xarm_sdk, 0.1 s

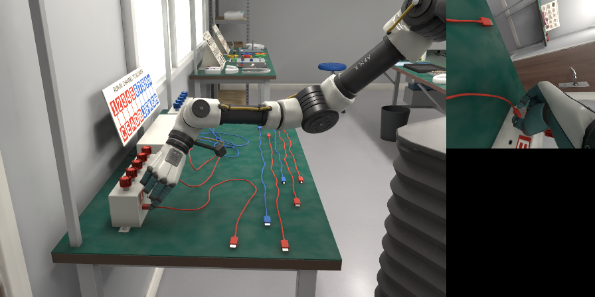R 552 -455 53, 48 -23 -85, 44 90 0, 7, tips 15 31 124, 16 64 125, 6 43 74, -10 41 66, -21 40 59. Base. Camera 780 389 507, -41 -84 -35, -89 45 -1
arm.set_servo_cartesian([551.9, -455.5, 52.5, 179.9, 32.3, 154.1])
arm.set_gripper_position(66)
arm.move_thumb(15.4, 30.8, 124.1)
arm.move_index(15.6, 63.6, 125.3)
arm.move_middle(6.3, 43.0, 73.7)
arm.move_ring(-9.6, 40.7, 66.3)
arm.move_little(-21.1, 39.5, 59.2)
base.move(0.0, 0.0, 0.0)

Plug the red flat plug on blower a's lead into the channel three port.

arm.set_servo_cartesian([544.7, -448.3, 69.3, 180.3, 31.8, 154.3])
arm.move_thumb(15.8, 30.6, 124.0)
arm.move_index(14.7, 63.3, 124.9)
arm.move_middle(6.2, 43.2, 73.2)
arm.move_ring(-9.6, 40.7, 66.5)
arm.move_little(-20.8, 39.6, 59.2)
base.move(0.1, 0.0, 0.0)
